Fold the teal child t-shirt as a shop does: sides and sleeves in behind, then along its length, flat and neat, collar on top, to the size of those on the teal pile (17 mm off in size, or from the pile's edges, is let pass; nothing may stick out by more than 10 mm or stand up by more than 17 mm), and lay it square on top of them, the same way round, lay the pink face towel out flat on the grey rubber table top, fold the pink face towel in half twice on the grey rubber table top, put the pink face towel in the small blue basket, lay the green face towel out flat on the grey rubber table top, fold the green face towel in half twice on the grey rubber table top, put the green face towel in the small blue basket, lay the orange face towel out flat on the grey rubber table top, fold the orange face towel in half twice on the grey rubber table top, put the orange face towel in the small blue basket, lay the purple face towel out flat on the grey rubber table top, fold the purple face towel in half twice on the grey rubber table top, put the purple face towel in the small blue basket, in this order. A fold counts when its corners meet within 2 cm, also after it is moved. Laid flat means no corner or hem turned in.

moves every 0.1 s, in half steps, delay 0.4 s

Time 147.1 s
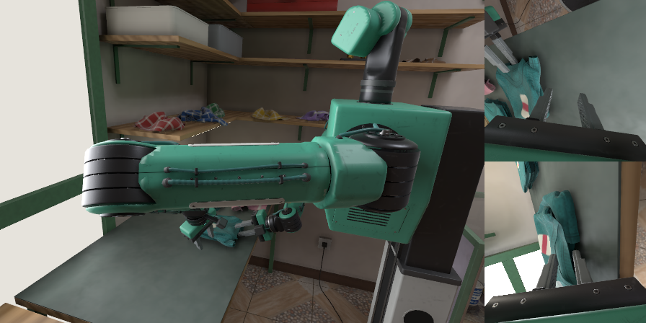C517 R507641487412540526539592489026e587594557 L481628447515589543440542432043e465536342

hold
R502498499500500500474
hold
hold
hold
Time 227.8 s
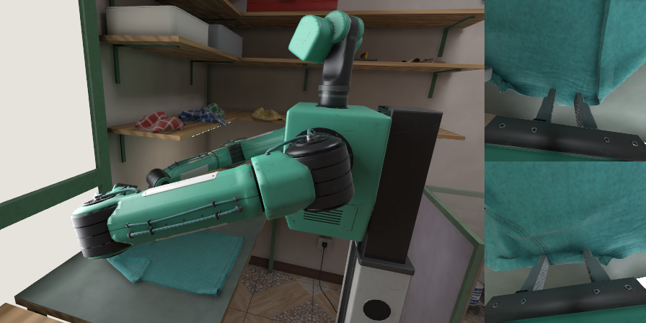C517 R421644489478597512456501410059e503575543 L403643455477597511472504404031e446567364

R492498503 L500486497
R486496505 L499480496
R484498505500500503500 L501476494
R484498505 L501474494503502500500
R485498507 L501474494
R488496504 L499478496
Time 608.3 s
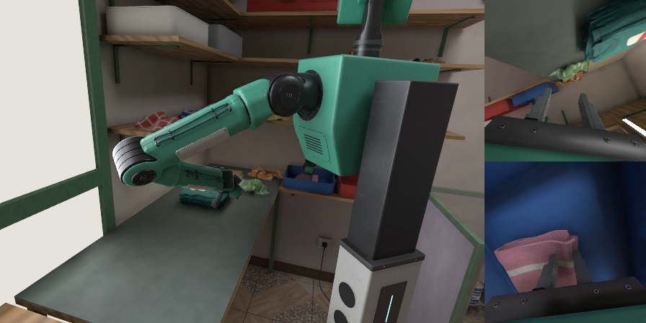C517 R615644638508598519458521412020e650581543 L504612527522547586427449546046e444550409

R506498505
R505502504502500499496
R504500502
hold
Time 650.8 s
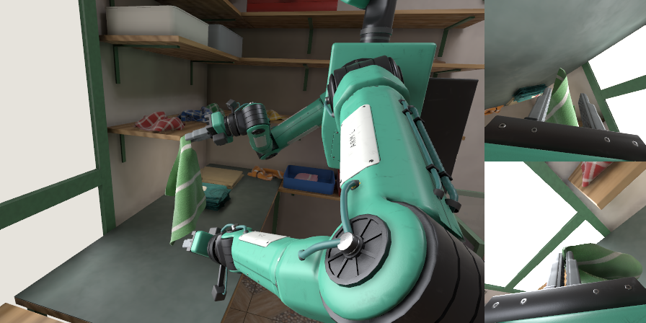C517 R465544453407534511530561573005e535564530 L477606408445547569419450470046e537536294

hold
hold
hold
hold
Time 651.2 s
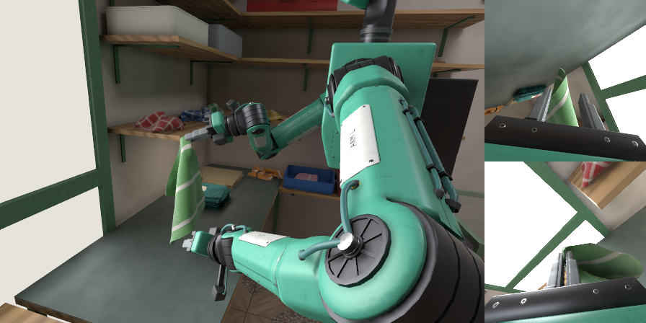C517 R465544453407534511530561573005e535564530 L477606408445547569419450470046e537536294

hold
hold
hold
hold
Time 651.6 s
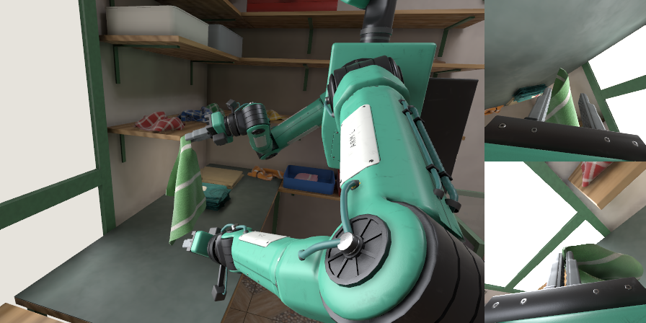C517 R465544453407534511530561573005e535564530 L477606408445547569419450470046e537536294

hold
hold
hold
hold
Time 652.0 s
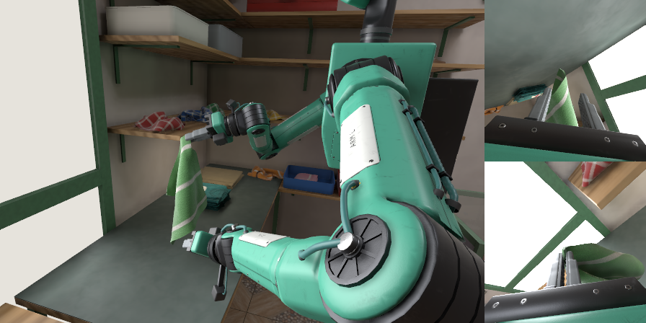C517 R465544453407534511531561573005e535564530 L477606408445547569419450470046e537536294

hold
hold
hold
R503498500506498498500
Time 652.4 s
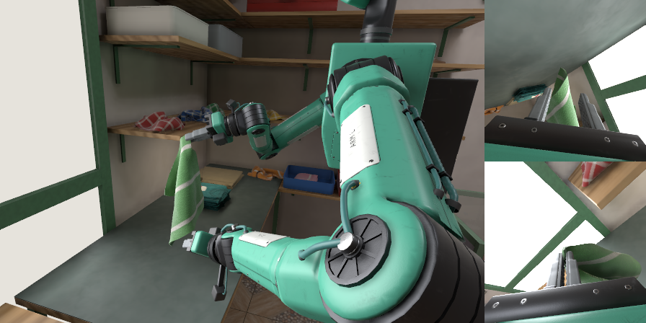C517 R465544453407534511530561573005e535564530 L477606408445547569419450470046e537536294

R504498502510494497500
R504498502516492498500
R504496502519490495500
R502496503521490494500
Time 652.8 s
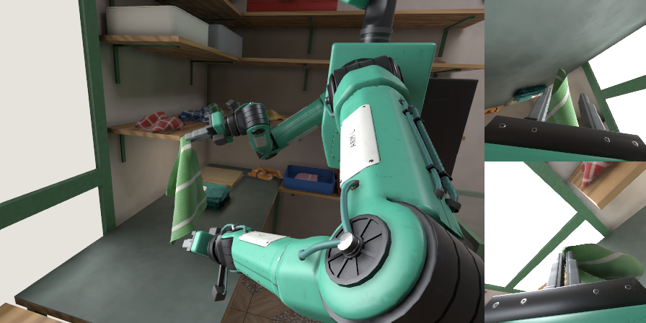C517 R465544453407534511530561573005e535564530 L477606408445547569419450470046e537536294

R502498503521490494500
R504500502521490494500
R504498502520490497500
R502496503520490497500
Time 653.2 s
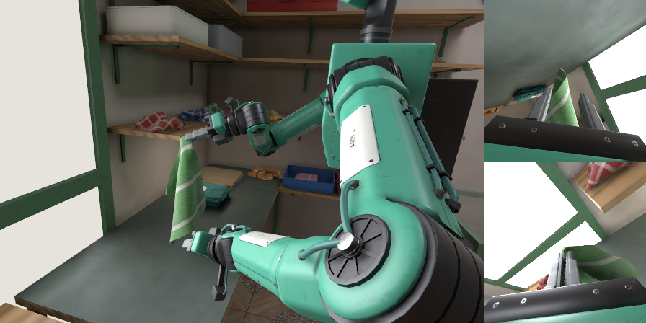C517 R465544453407536509528551581005e533560532 L477606408445547569419450470046e537536294

R502498503521490494500
R504498502521490494500
R504498502521490494500
R504496502521490494500
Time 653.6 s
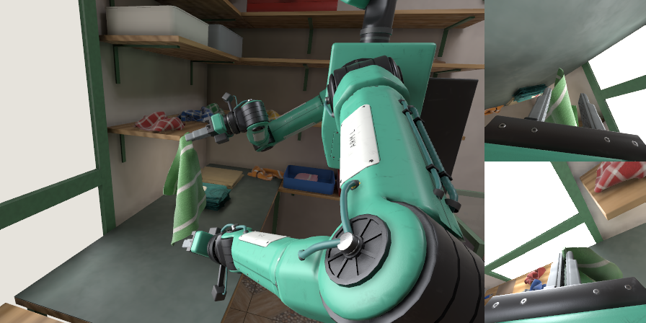C517 R465544453408538508523537590005e531556535 L477606408445547569419450470046e537536294

R502498503521490494500
R502498503519490495500
R502498503519490495500
R504496502522488496500
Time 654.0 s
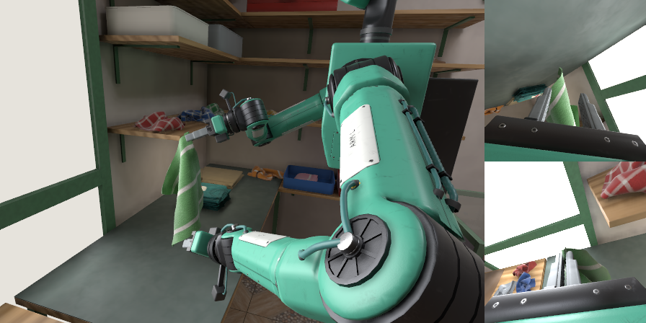C517 R465544454409540508517521596005e528551537 L477606408445547569419450470046e537536294

R504498502521488494500
R504498502521490494500
R502498503521490494500
R502496503519490495500
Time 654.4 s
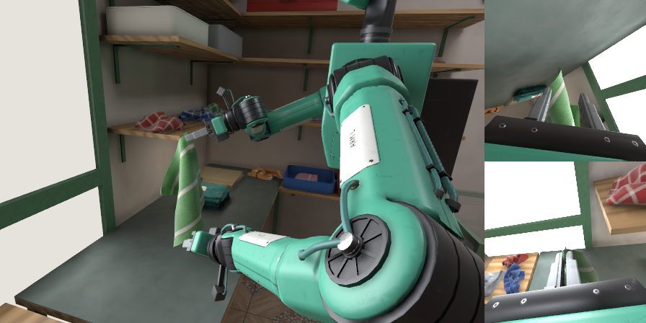C517 R465544454410543507510505599005e526546539 L477606408445547569419450470046e537536294

R505498504519490495500
R504498502516492498500
R504498502512494499500
hold
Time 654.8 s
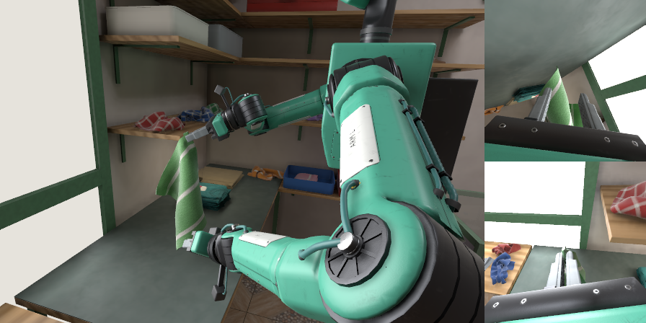C517 R465544454411545507502489599005e524540541 L477606408445547569419450470046e537536294

R504496502502500499500
hold
hold
hold
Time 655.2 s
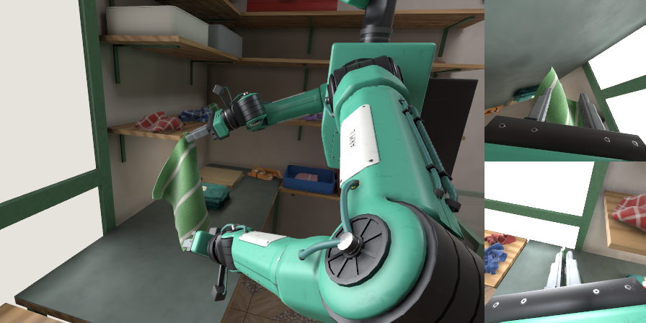C517 R465544454412547507496477597005e523536542 L477606408445547569419450470046e537536294

hold
R502498503
hold
hold
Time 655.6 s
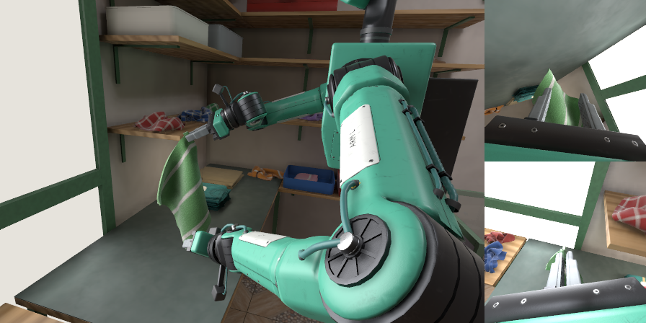C517 R465544455412547507495477597005e523536542 L477606408445547569419450470046e537536294

hold
hold
hold
hold
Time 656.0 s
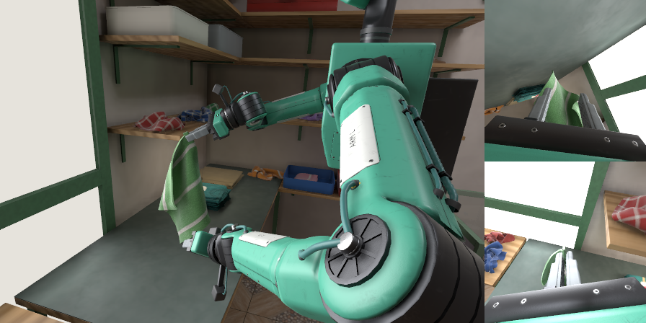C517 R465544455412547507495477597005e523536542 L477606408445547569419450470046e537536294

hold
hold
hold
hold
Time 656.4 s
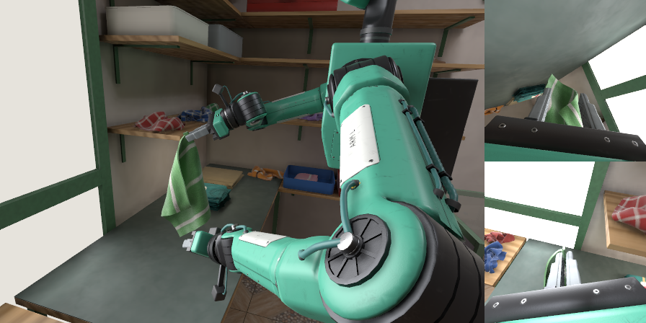C517 R465544455412547507495477597005e523536542 L477606408445547569419450470046e537536294

hold
hold
hold
hold
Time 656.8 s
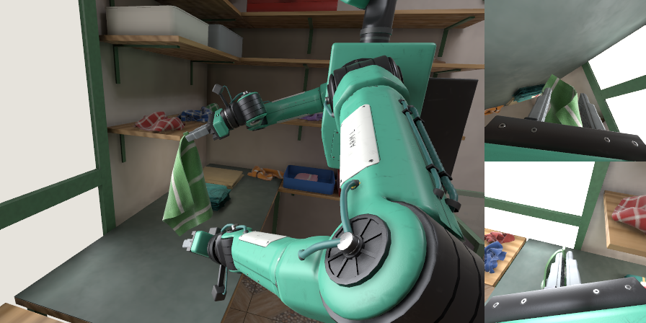C517 R465544455412547507495477597005e523536542 L477606408445547569419450470046e537536294

hold
hold
hold
hold
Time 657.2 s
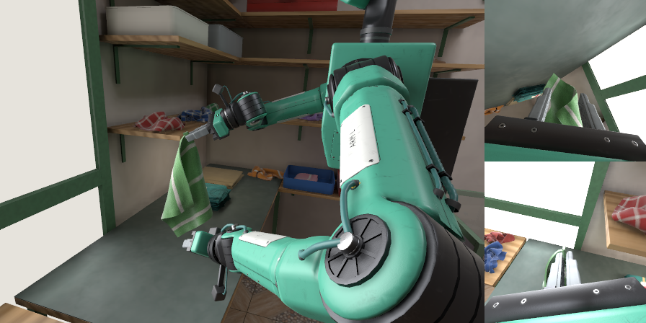C517 R465544455412547507495477597005e523536542 L477606408445547569419450470046e537536294

hold
hold
hold
hold
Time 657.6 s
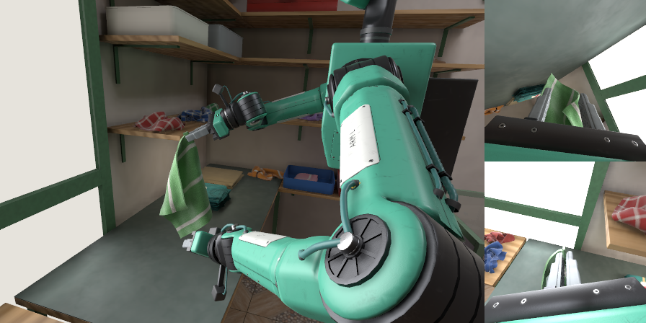C517 R465544455412547507495477597005e523536542 L477606408445547569419450470046e537536294

hold
hold
hold
hold
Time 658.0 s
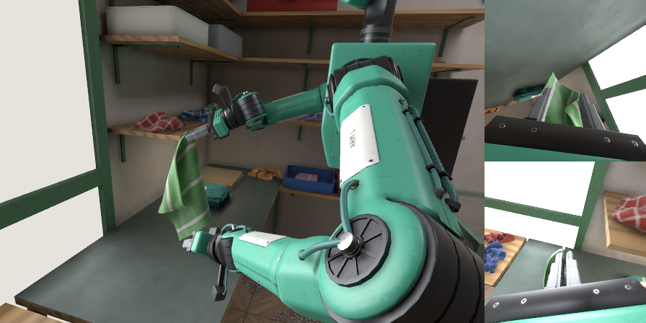C517 R465544455412547507495477597005e523536542 L477606408445547569419450470046e537536294

hold
hold
hold
hold
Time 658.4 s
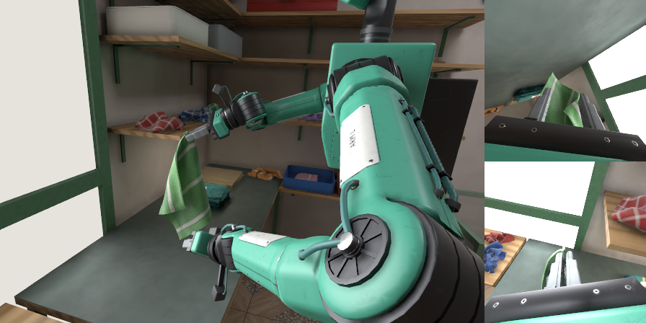C517 R465544455412547507495477597005e523536542 L477606408445547569419450470046e537536294

hold
hold
hold
hold
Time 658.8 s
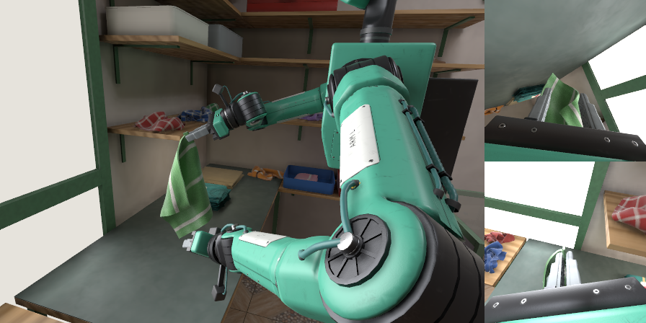C517 R465544455412547507495477597005e523536542 L477606408445547569419450470046e537536294

hold
hold
hold
hold
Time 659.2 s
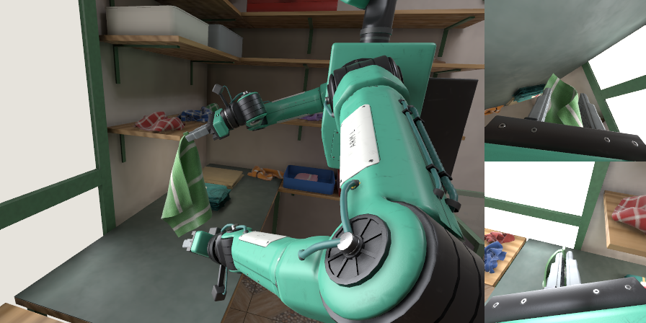C517 R465544455412547507495477597005e523536542 L477606408445547569419450470046e537536294

hold
hold
hold
hold
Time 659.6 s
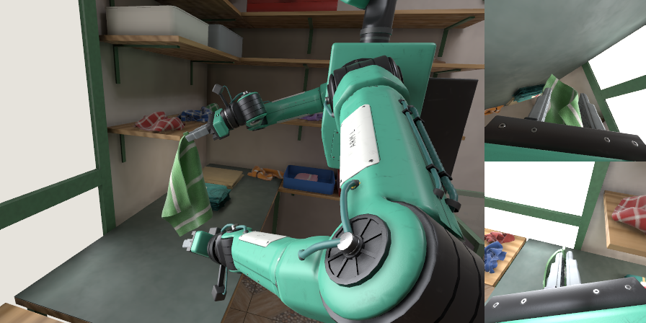C517 R465544455412547507495477597005e523536542 L477606408445547569419450470046e537536294

hold
hold
hold
hold
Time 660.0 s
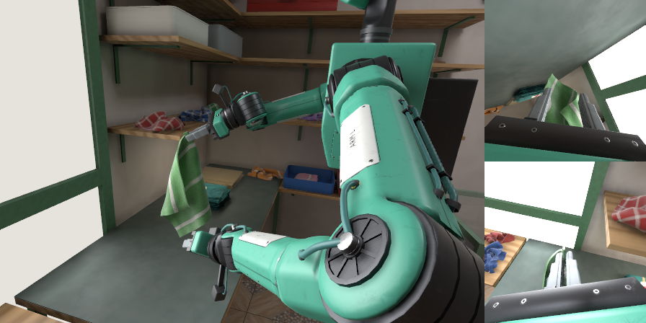C517 R465544455412547507495477597005e523536542 L477606408445547569419450470046e537536294

hold
hold
hold
hold
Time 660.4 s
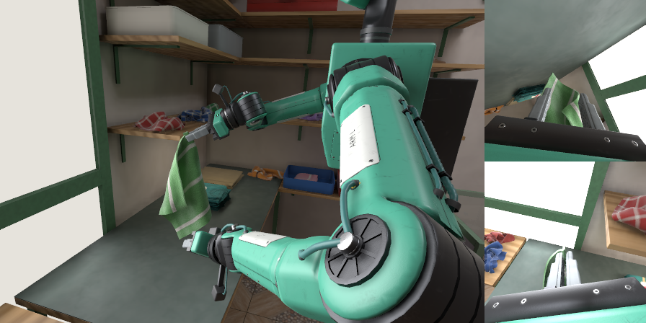C517 R465544455412547507495477597005e523536542 L477606408445547569419450470046e537536294

hold
R504498502494502502500
R504498502488506504500
R504498502484510505500
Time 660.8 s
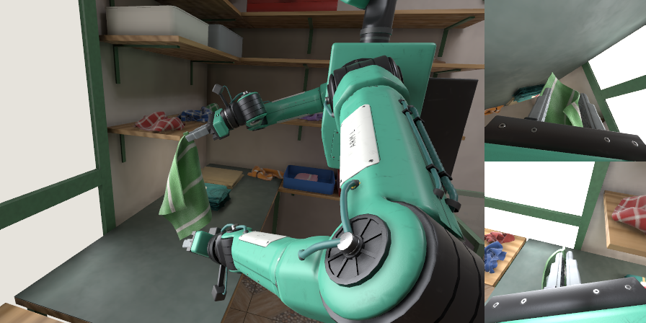C517 R465544455412547507495477597005e523536542 L477606408445547569419450470046e537536294

R504500502479514506500
R505500504476516506500
R504498505476514506500
R502496503476514506500
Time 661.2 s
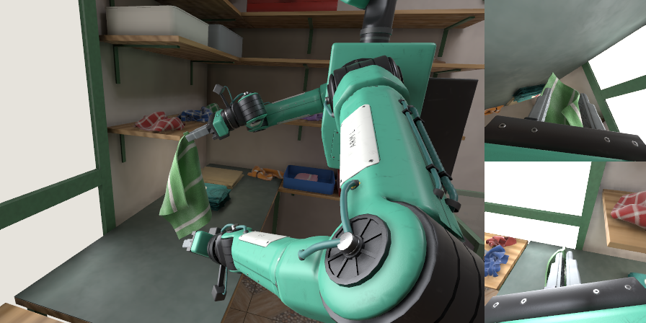C517 R465544455412546507499483598005e523537542 L477606408445547569419450470046e537536294

R504498502476514506500
R504498502476516506500
R504498505476516506500
R504500505476514506500
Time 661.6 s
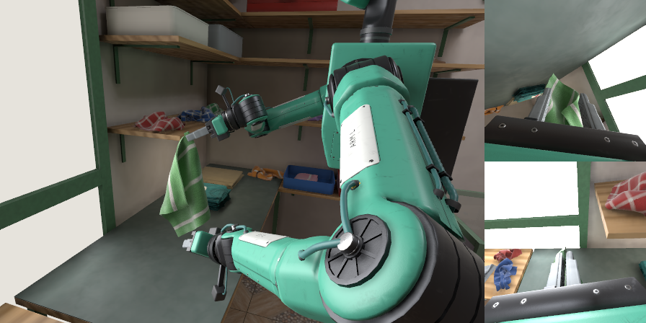C517 R465544455411544509509498600005e525543540 L477606408445547569419450470046e537536294

R505498504476514506500
R505498504476514506500
R504498502475514507500
R502498503475514507500
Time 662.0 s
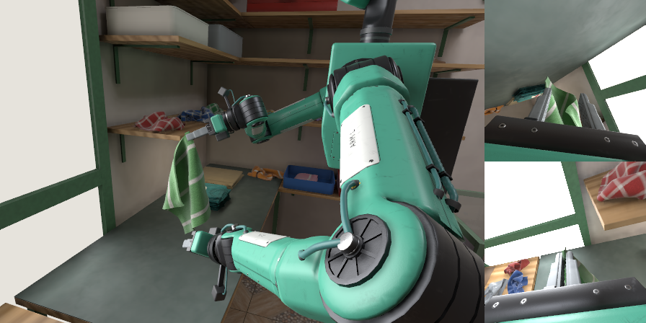C517 R465544456411543511520516597005e527549537 L477606408445547569419450470046e537536294

R504498505476514506500
R504498505478516507500
R504500505476516506500
R504498505476514506500
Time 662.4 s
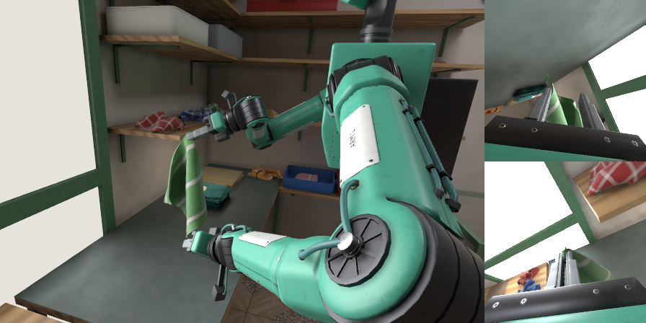C517 R466544456410542513529534589005e529554535 L477606408445547569419450470046e537536294

R505498504476514506500
R505498504476514506500
R504500505476514508500
R504500505476514508500
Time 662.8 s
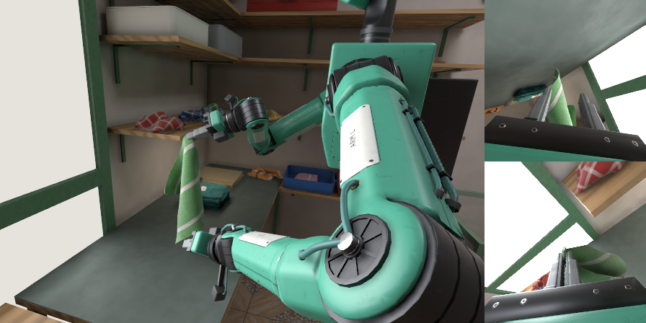C517 R466544457410541516537551578005e532559532 L477606408445547569419450470046e537536294

R504498505478512507500
R504498505478512507500
R505498504475514507500
R502498503475514507500
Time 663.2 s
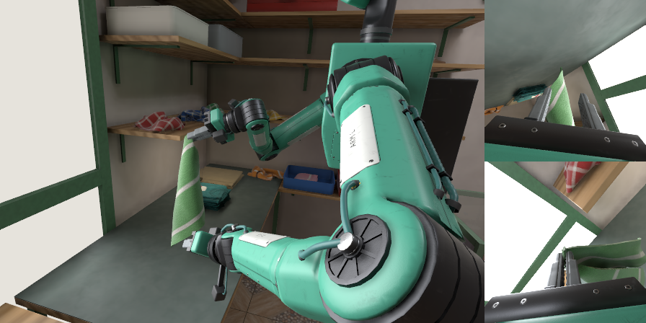C517 R466544457410540518541565563005e535564529 L477606408445547569419450470046e537536294

R502500503476514508500
R504498505476514508500
R505500506476512508500
R504498505476512508500
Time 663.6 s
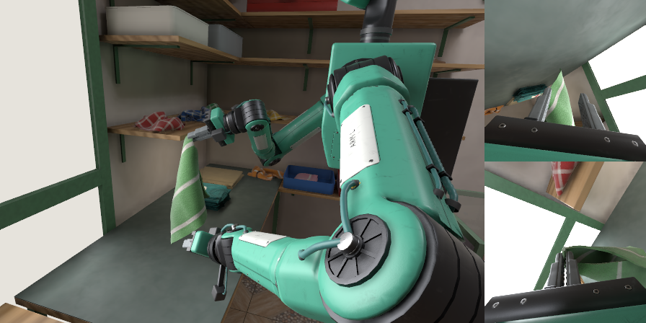C517 R466544458410539520544579544005e538569525 L477606408445547569419450470046e537536294

R502498506476514508500
R504498505476514506500
R504500505476512506500
R502500506476512508500
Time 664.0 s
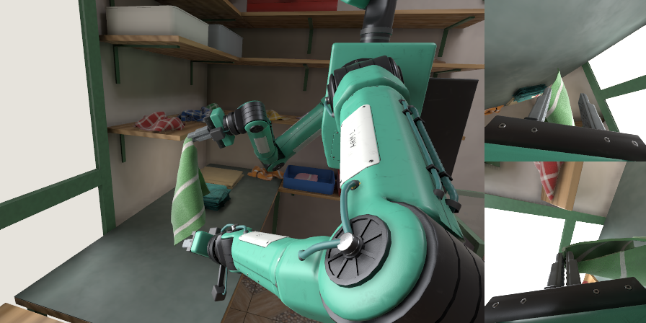C517 R466545459410538522542587524005e541573522 L477606408445547569419450470046e537536294

R502500506476514508500
R504498505476514508500
R504498505478512507500
R504500505481510505500
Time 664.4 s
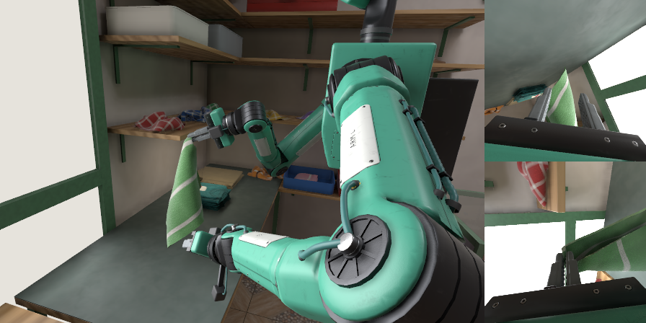C517 R466545460411538524540591507005e544577517 L477606408445547569419450470046e537536294

R504500505487508503500
R502498503494504502500
hold
R503498500498500501500
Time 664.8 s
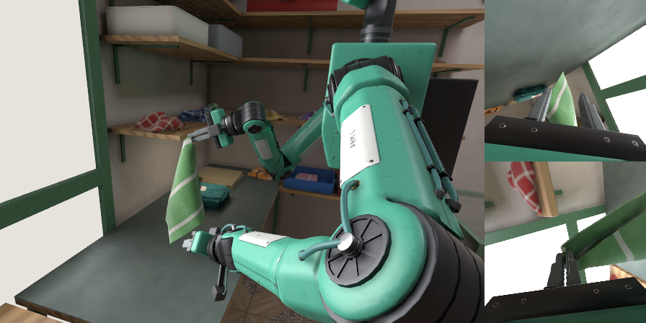C517 R466545461411537526534593484005e547581513 L477606408445547569419450470046e537536294

hold
R504498502
hold
hold
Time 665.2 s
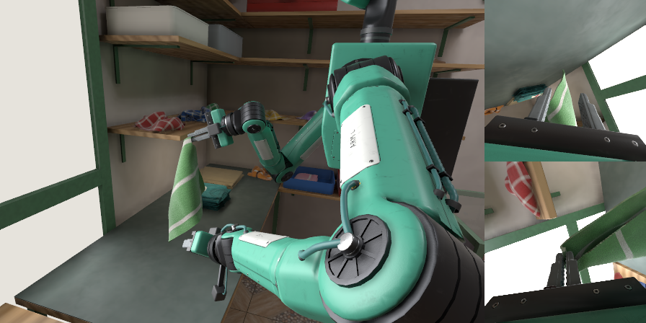C517 R466545461411538527533592480005e548581512 L477606408445547569419450470046e537536294

hold
hold
hold
hold
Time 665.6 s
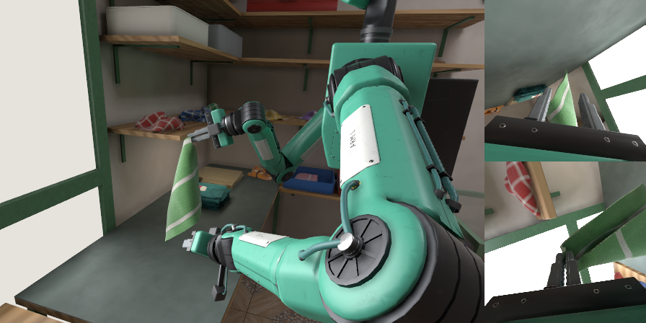C517 R466545461411538527533592479005e548582512 L477606408445547569419450470046e537536294

hold
hold
hold
hold
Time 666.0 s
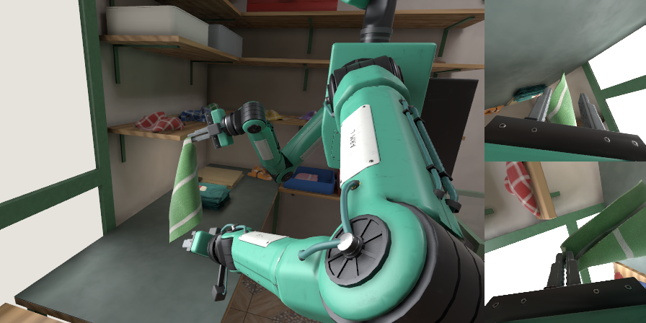C517 R466545461411538527533592479005e548582512 L477606408445547569419450470046e537536294

hold
hold
hold
hold
